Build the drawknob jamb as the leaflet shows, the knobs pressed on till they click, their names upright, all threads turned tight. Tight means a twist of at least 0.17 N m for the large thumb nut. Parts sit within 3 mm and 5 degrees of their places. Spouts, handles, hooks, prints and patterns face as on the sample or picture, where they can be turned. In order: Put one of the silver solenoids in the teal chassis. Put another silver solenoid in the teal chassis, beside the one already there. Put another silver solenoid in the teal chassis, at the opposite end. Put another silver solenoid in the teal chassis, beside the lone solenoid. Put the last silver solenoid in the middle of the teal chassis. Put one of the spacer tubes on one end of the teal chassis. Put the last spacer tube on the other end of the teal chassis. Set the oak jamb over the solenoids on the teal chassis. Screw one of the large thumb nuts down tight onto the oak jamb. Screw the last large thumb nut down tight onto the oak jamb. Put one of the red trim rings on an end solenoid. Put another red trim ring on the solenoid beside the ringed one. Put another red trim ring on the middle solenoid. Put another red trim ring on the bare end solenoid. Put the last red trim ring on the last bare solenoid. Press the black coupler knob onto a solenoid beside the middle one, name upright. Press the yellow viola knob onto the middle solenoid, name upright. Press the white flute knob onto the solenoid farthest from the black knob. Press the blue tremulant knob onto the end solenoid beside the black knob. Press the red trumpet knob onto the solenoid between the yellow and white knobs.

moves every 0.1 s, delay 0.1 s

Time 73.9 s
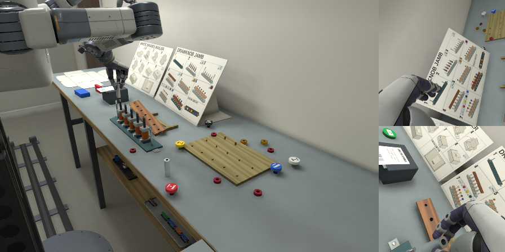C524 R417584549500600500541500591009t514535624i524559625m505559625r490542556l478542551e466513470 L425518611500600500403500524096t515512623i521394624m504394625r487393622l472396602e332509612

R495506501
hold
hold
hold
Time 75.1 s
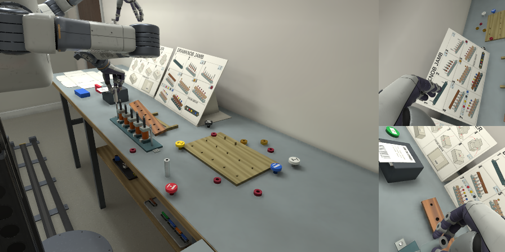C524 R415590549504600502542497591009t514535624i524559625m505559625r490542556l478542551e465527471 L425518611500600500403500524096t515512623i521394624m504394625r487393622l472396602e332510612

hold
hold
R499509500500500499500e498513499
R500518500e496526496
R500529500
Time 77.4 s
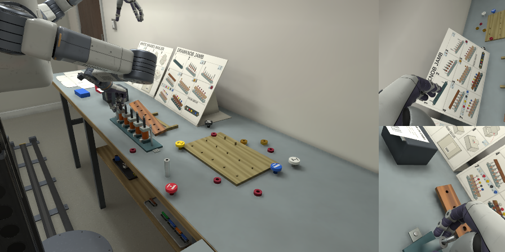C524 R415611549504600502541497591020t515529623i524565625m507564624r490543556l478542551e461546468 L425518611500600500403500524096t515512623i521394624m504394625r487393622l472396602e332510612

R500484500t500497501i500503501r500499504l500499504
R500470500t500497501r500498506l501498504
R501458499r500498505l501498503e508476503
R504451493500501500500r500499504l501499503e511471499
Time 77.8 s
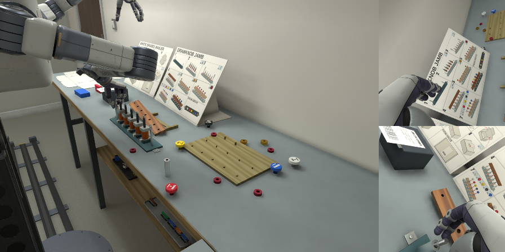C524 R415603549504600502541496591026t514526624i524568626m507568625r490541562l478539556e462543468 L425518611500600500403500524096t515512623i521394624m504394625r487393622l472396602e332510612

R511451483500504500500e515471490
R518460470499508500500r500500502l500500501
R525472459499513500500l500500501
R528485453500517501500l500500501
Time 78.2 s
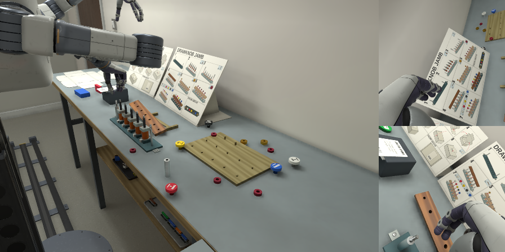C524 R419586541505600501547497588027t514526624i524568626m507568625r490540565l479539558e467533464 L425518611500600500403500524096t515512623i521394624m504394625r487393622l472396602e332510612

R530494450500519501500e517497459
R531501449499519501500
R531504449499519500500
R531506450499519500500
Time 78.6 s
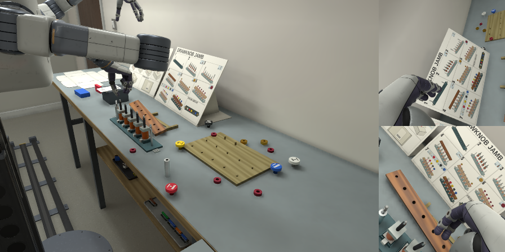C524 R431584522504600500567497574027t514526624i524568626m507568625r490540566l479539559e473532449 L425518611500600500403500524096t515512623i521394624m504394625r487393622l472396602e332510612

R530507450500519501500e506503451
R531507450500519501500e504499449
R531507449500519501500
R531507449499519500500
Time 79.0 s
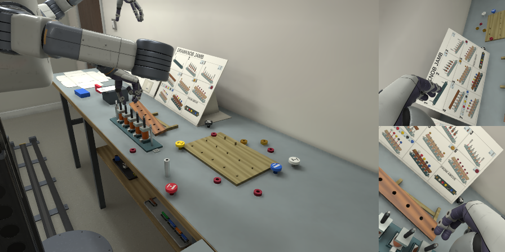C524 R442586503503600500584498555027t514526624i524568626m507568625r490540566l479539559e476533429 L425518611500600500403500524096t515512623i521394624m504394625r487393622l472396602e332510612

R530507449499519500500
R530506450500519500500e492493443
R530506450500519501500
R531506450500519500500
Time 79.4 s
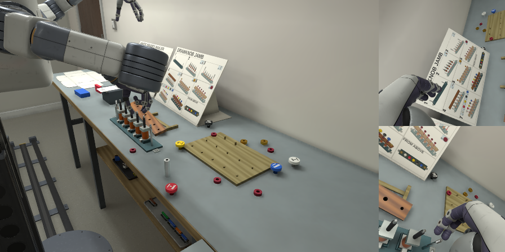C524 R454588483502600500595498532027t514526624i524568626m507568625r490540566l479539559e473533407 L425518611500600500403500524096t515512623i521394624m504394625r487393622l472396602e332510612

R530506450500518500500
R530506449500518500500
R530507449500519501500e474486450
R531508450500519501500
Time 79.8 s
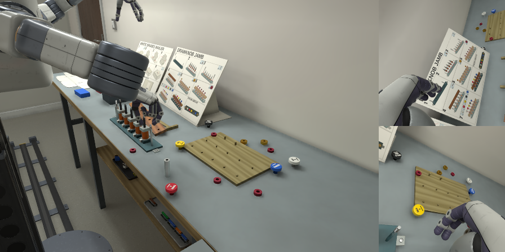C524 R465591463501600500600499508027t514526624i524568626m507568625r490540566l479539559e465529385 L425518611500600500403500524096t515512623i521394624m504394625r487393622l472396602e332510612

R530510451500519500500
R529514453500518500500
R527518456500516500500
R522523464500512500500
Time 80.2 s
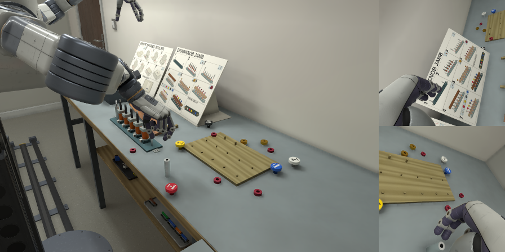C524 R477596442500600500598500481027t514526624i524568626m507568625r490540566l479539559e452524367 L425518611500600500403500524096t515512623i521394624m504394625r487393622l472396602e332510612

R514526477
R506523489500502500500
R502513497
hold
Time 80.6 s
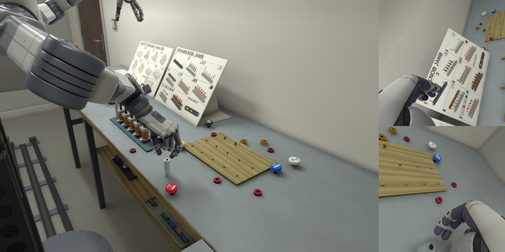C524 R481604435500600500597500475027t514526624i524568626m507568625r490540566l479539559e449525364 L425518611500600500403500524096t515512623i521394624m504394625r487393622l472396602e332510612

hold
hold
R500505500
R501511500
R501516500e505503505
